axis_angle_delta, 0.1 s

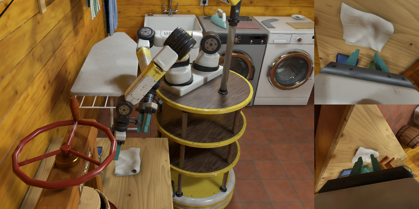R 21 478 99, -37 61 -70, -92 -15 36, 30. L -1 672 77, 10 19 -98, -79 61 4, 53. Camera -846 1279 986, 59 -61 -53, -72 -70 1

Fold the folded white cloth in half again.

left position: 0.5 0.3 -2.7; rotation: 0.53 -0.41 0.74 3.7
